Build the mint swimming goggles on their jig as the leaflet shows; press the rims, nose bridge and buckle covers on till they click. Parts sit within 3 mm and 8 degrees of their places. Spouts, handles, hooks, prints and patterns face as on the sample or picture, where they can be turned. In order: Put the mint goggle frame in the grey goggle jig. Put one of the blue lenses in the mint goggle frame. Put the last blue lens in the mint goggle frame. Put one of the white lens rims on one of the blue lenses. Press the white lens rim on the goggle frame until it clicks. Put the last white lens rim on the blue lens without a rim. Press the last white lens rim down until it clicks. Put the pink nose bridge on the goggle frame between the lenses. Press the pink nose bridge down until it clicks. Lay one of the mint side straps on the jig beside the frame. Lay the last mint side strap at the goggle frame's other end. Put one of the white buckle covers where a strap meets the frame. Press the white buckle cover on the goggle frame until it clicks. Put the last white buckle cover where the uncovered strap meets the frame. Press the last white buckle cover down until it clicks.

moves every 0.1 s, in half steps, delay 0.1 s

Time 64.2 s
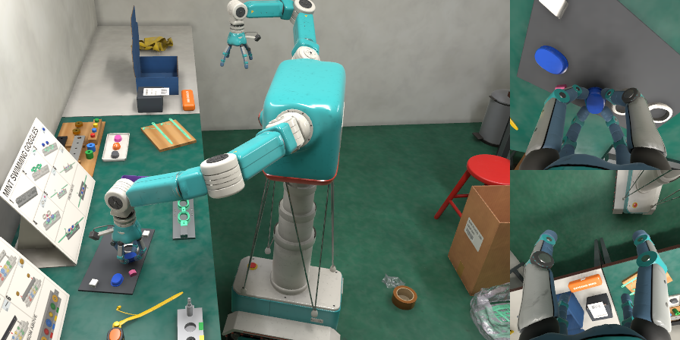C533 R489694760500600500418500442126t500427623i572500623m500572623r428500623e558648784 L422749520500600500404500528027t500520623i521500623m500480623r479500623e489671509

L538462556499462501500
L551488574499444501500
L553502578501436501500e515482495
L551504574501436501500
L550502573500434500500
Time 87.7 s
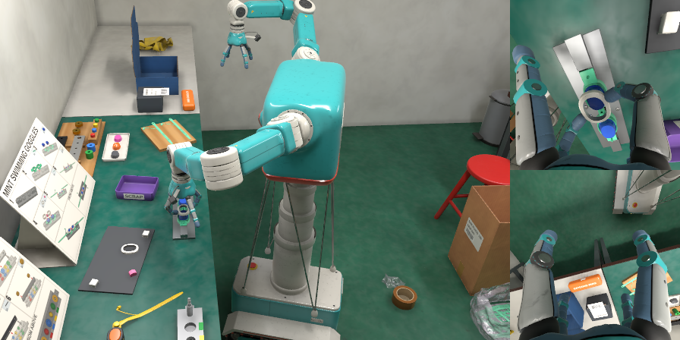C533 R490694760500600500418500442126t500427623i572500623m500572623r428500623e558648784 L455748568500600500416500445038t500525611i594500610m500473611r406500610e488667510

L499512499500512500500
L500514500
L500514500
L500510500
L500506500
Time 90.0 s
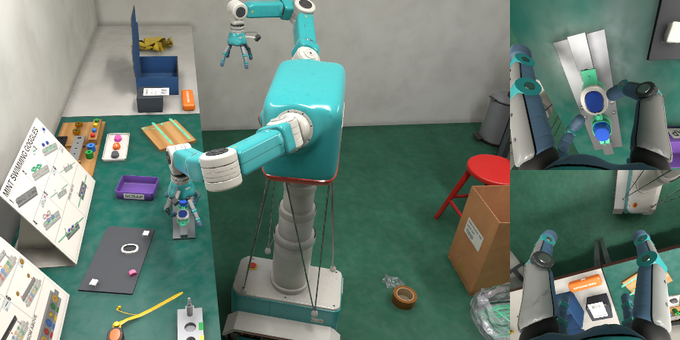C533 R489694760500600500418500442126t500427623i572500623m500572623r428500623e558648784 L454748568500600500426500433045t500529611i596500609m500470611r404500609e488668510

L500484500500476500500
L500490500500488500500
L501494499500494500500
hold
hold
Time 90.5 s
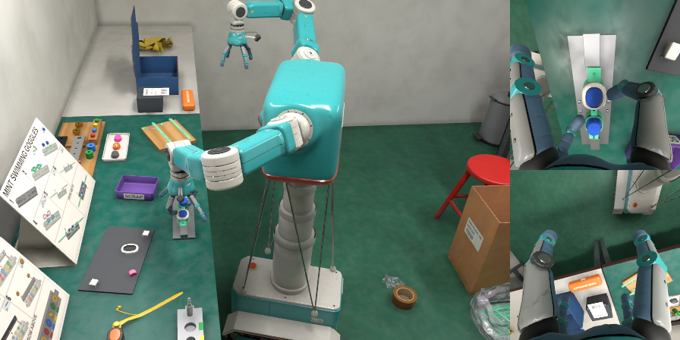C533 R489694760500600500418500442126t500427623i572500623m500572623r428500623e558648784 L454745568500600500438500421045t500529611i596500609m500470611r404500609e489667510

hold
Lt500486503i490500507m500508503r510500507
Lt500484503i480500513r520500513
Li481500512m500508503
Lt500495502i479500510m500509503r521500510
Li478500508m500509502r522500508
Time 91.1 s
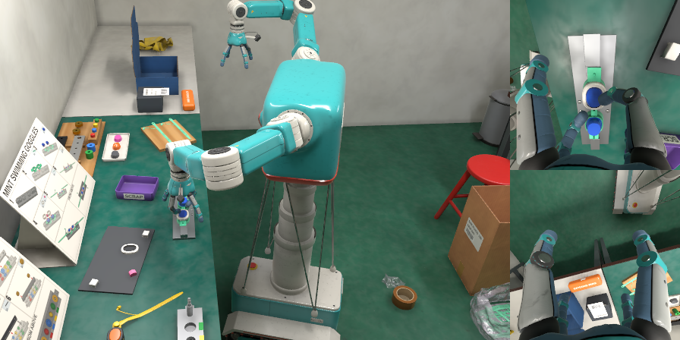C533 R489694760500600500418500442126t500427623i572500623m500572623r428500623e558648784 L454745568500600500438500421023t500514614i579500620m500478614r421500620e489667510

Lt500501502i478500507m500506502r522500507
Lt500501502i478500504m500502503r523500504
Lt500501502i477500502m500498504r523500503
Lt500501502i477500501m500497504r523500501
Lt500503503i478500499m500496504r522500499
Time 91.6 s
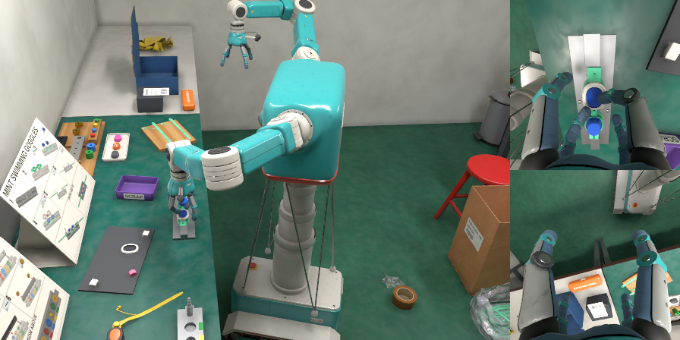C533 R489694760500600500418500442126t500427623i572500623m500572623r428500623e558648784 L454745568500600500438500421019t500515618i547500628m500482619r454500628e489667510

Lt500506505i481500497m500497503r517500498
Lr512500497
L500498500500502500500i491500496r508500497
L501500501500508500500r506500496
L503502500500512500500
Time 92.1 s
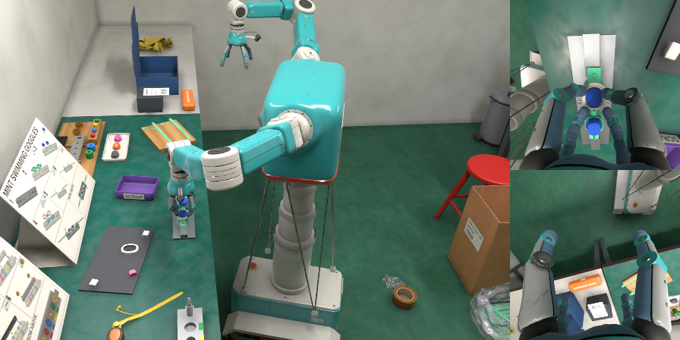C533 R489694760500600500418500442126t500427623i572500623m500572623r428500623e558648784 L454745568500600500437500422029t500521623i524500624m500479623r475500625e489667510

L501504499500510500500
L501506499i499500500
L500510500
L501510501
L501514499r500500501
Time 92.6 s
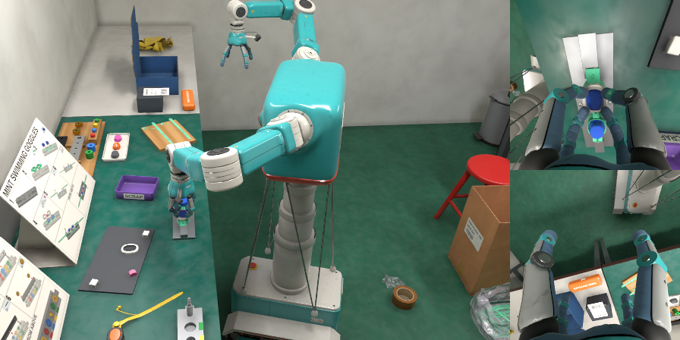C533 R490694760500600500418500442126t500427623i572500623m500572623r428500623e558648784 L454747568500600500433500426029t500521623i522500623m500479623r478500623e488667510

L501520499i499500500m500499501
L501524499i498500500r500500502
R499498499 L501528499i498500501m500499502
Li497500501r499500503
Li495500502m500498503r498500503
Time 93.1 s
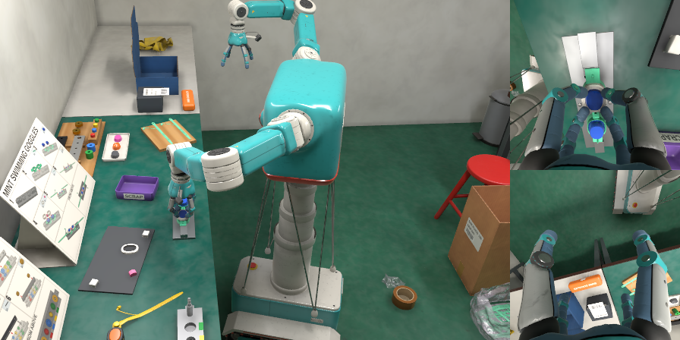C533 R490694760500600500418500442126t500427623i572500623m500572623r428500623e558648784 L454747568499600500433500426029t500521623i523500623m500479623r479500623e488668510

L501518499
L501510499
L501502499i499500499m500499499r498500499
L501496499i499500497m500498498r497500498
L501494499i501500497m500497497r495500498
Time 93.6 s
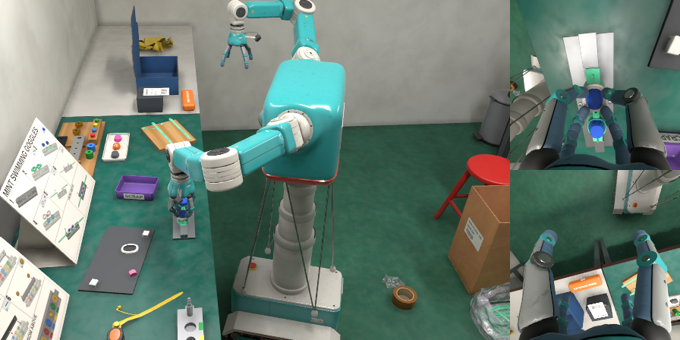C533 R490695760500600500418500442126t500427623i572500623m500572623r428500623e558649784 L454747568500600500433500426029t500521623i521500624m500479624r479500624e488668510

L501492499i501500499m500499499r499500499
Lm500500501r501500500
Li500500501r502500501
hold
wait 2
L495490493t500502496i559500496m500492488r441500496
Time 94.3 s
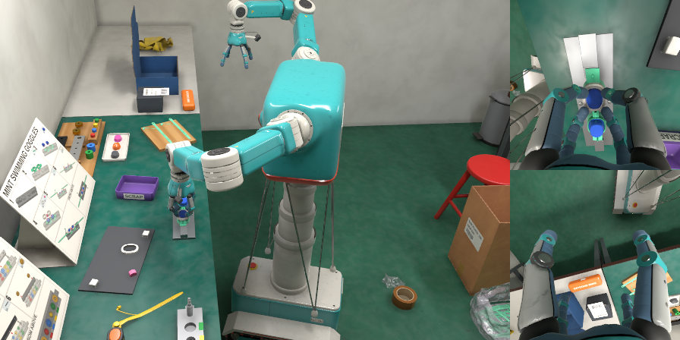C533 R490694760500600500418500442126t500427623i572500623m500572623r428500623e558648784 L454746568500600500433500426030t500521623i522500623m500478623r478500623e489667510

L485482484t500508489i570500490m500491488r431500489
L467480465500492500500t500509489r440500486
L450482448500482500500i529500486
L438488435500464500500t500503496i511500492r487500491e507488498
L433496431499448501500t500500498i506500495r492500494
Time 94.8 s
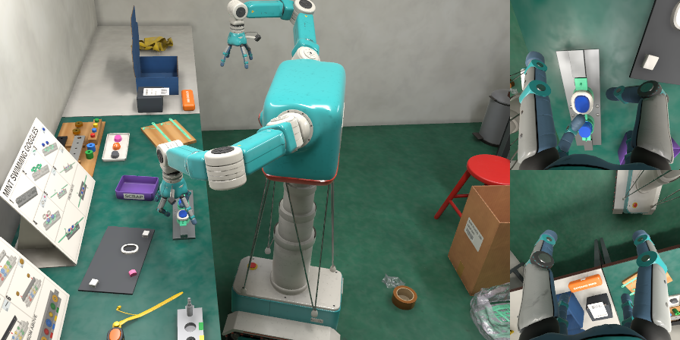C533 R490694760500600500418500442126t500427623i572500623m500572623r428500623e558648784 L447743561500600500438500422045t500529612i588500615m500470612r412500615e491666509

L436498433499438501500t500501499i506500495r494500495
L441498437500436500500t500502501
L439498436499436501500t500501501
L439502436499438501500
L442516439499444501500
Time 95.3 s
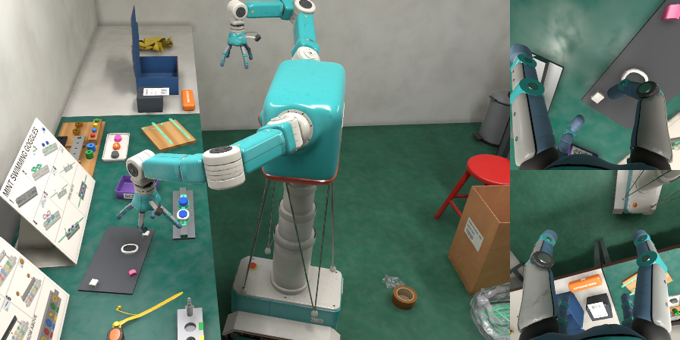C533 R490694760500600500418500442126t500427623i572500623m500572623r428500623e558648784 L430742544500600500488500401048t500531612i596500609m500469611r404500609e489666509

L448528444499454501500
L464534462500474500500
L481530480
L494516492
hold
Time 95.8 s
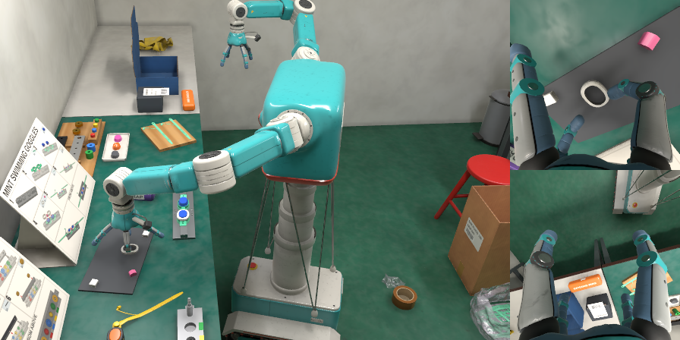C533 R489694760500600500418500442126t500427623i572500623m500572623r428500623e558648784 L418750532501600500521500402048t500531612i596500609m500469611r404500608e484672513

hold
hold
hold
L503502500499504501500
L503504500500508500500
L506508500500512500500
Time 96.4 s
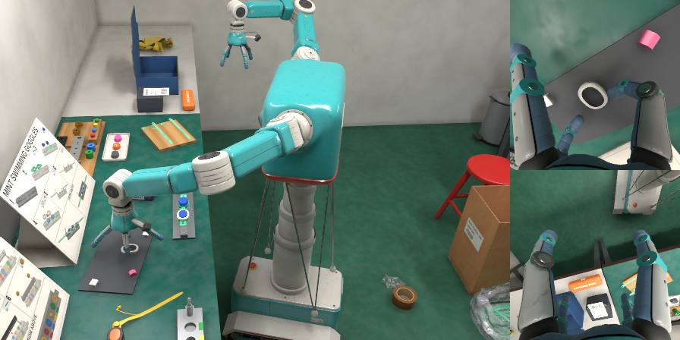C533 R489694760500600500418500442126t500427623i572500623m500572623r428500623e558648784 L418751531500600500520500402048t500531612i596500609m500469611r404500608e483672513

L504512501500516500500
L504518501500512500500
L503522500500506500500
L501518499
L501510499
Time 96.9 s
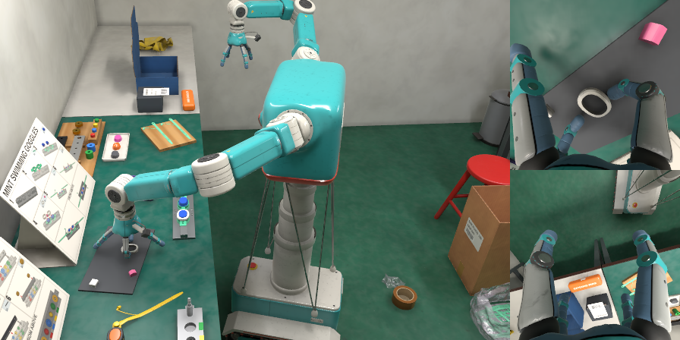C533 R490694760500600500418500442126t500427623i572500623m500572623r428500623e558648784 L419754532500600500510500401048t500531612i596500609m500469611r404500608e483674513

hold
hold
hold
Lt500496499m500505500
hold
hold
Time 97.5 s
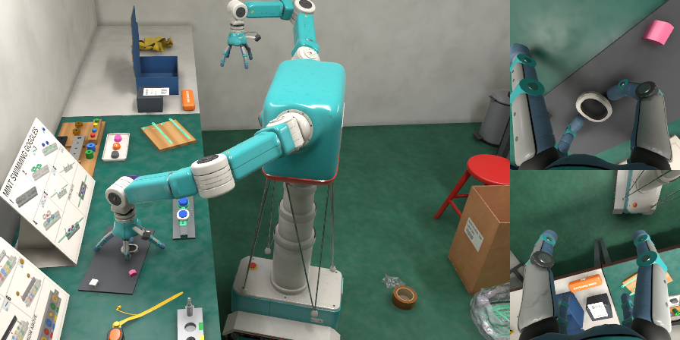C533 R490694760500600500418500442126t500427623i572500623m500572623r428500623e558648784 L419757532500600500510500400045t500529611i596500609m500471611r404500608e483675513

Lt500497500m500505500
Lt500494500m500504500
Lm500504500
Lt500499500m500501500
Lt500499499i499500501m500504498r502500502
L501500501t500498498i496500504m500506497r505500504
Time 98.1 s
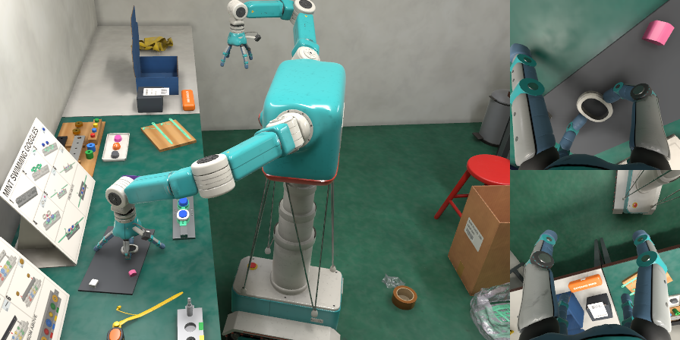C533 R490694760500600500418500442126t500427623i572500623m500572623r428500623e558648784 L419757531500600500510500400036t500524611i596500609m500475611r404500608e483675513

Lt500497498i494500505
Li494500505r505500504
Li495500504r505500504
Li495500504r505500504
Lr505500504
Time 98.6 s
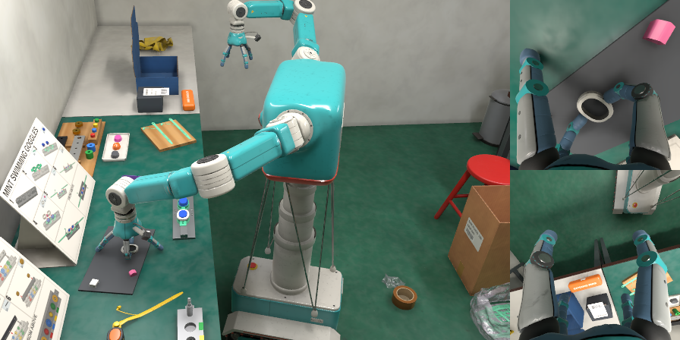C533 R490694760500600500418500442126t500427623i572500623m500572623r428500623e558648784 L419757532500600500510500400035t500524610i590500614m500476610r408500612e483675513

hold
Li501500499r501500501
Lr496500497
hold
Li502500499
Li502500499
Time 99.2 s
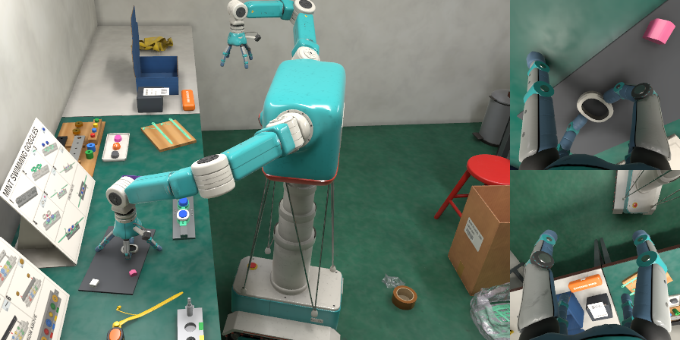C533 R490694760500600500418500442126t500427623i572500623m500572623r428500623e558648784 L419757532500600500510500400035t500524611i586500617m500476610r406500611e483675513

Lr499500499
Li501500499
Lr499500499
hold
hold
L500484500
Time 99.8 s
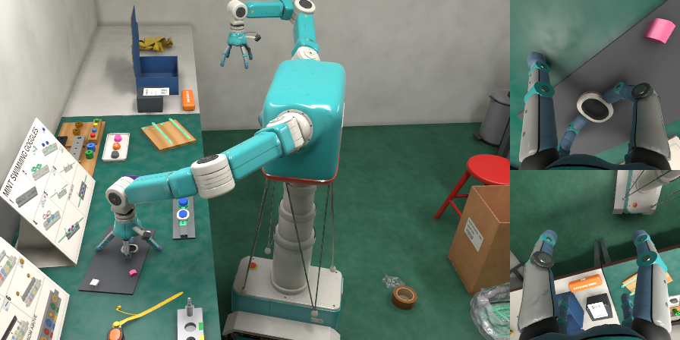C533 R490694760500600500418500442126t500427623i572500623m500572623r428500623e558648784 L419757532500600500510500400035t500524610i586500617m500476610r406500610e483675513

L501468501500502500500
L507442510501510501500
L517428523501522501500
L529442548500542500500
L543468569499558499500
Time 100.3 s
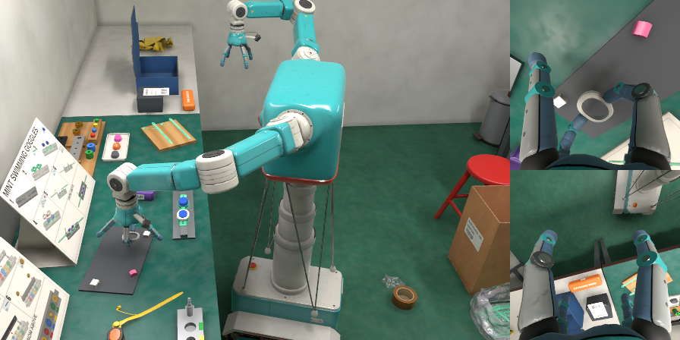C533 R490694760500600500418500442126t500427623i572500623m500572623r428500623e558648784 L421745535499600500498500400035t500524611i585500618m500476610r406500610e486670511

L546486577501566499500
L546494575501566499500e497492503
L544498570500566500500e496490504
L543498569500566500500
L543498569501566499500
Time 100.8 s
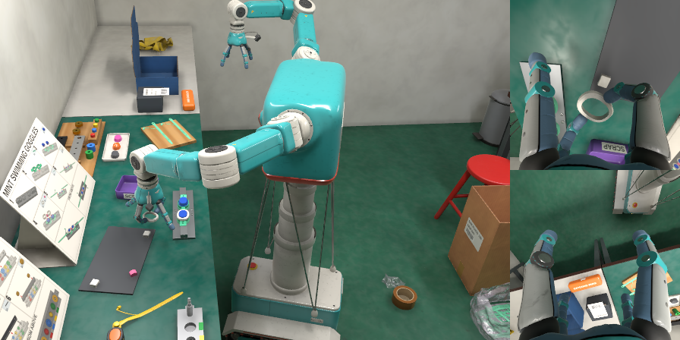C533 R490695760500600500418500442126t500427623i572500623m500572623r428500623e558648784 L433743555499600500441499419035t500524611i585500618m500476610r406500610e487666511

L541496570501566499500
L544498573501566499500
L547500576501564499500
L547504579500560500500
L547508579500554500500
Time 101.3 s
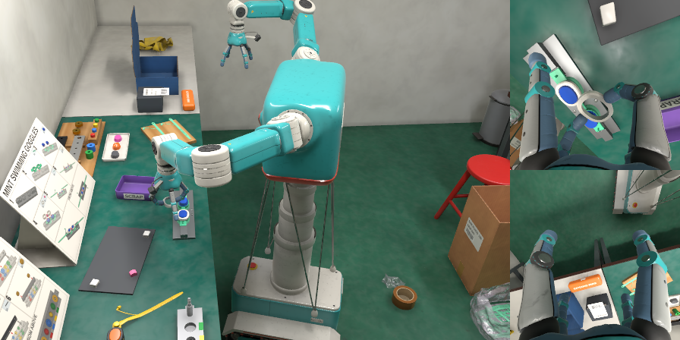C533 R490694760500600500418500442126t500427623i572500623m500572623r428500623e558648784 L445743574500600500405500468035t500524611i585500618m500476610r406500610e482668514

L538514562500534500500
L524520539
L512514516
L504504504
hold
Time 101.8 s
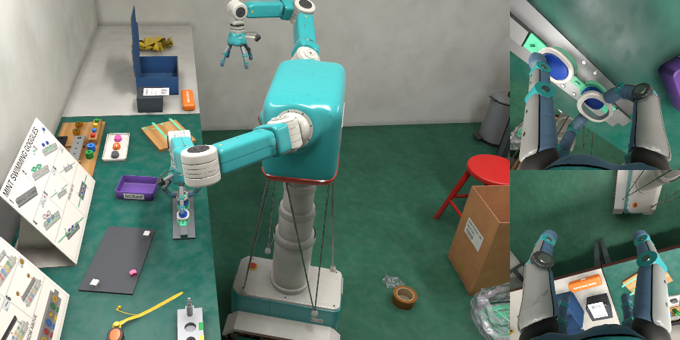C533 R489694760500600500418500442126t500427623i572500623m500572623r428500623e558648784 L452747586500600500401500488035t500524611i585500618m500476610r406500610e475672520

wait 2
L504506501500500503500
L506514503e496504504
L504516501500500503500e496504504
L503516500
L503518500
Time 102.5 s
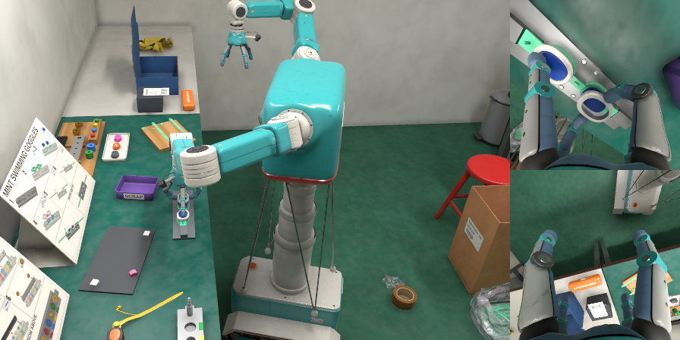C533 R490694760500600500418500442126t500427623i572500623m500572623r428500623e558648784 L452749586499600500401499488035t500524611i585500617m500476610r406500610e474673521

L503518497i502500499
L501516496503500500500i502500499
L503514494i502500499
Li501500499
Li501500499
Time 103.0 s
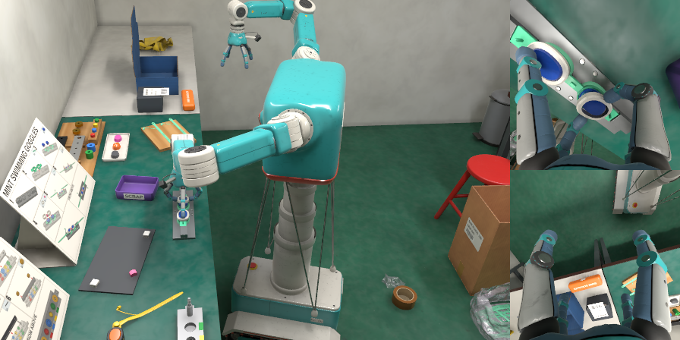C533 R490695760500600500418500442126t500427623i572500623m500572623r428500623e558648784 L452751587498600497401497488035t500524610i594500611m500476610r406500610e473674522

hold
Li501500499
Li501500499
Li501500499
L501502499i501500499
L501494499
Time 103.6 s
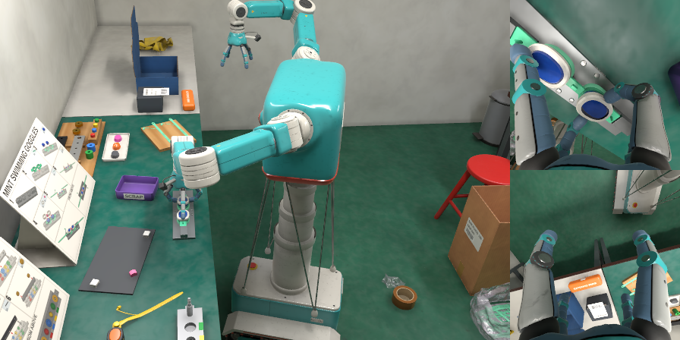C533 R490694760500600500418500442126t500427623i572500623m500572623r428500623e558648784 L452752586498600499401497488035t500524610i596500609m500476610r406500610e474675521

L501486499
L501480499
L501478501
L501484501
hold
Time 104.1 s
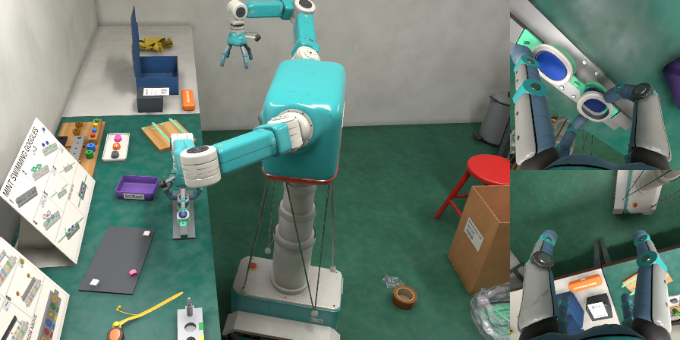C533 R490694760500600500418500442126t500427623i572500623m500572623r428500623e558648784 L452749586498600500401498488035t500525611i595500609m500476610r406500610e474673521

hold
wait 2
L501506499500498500500
L500514497500496503500
L501518499
L501516499
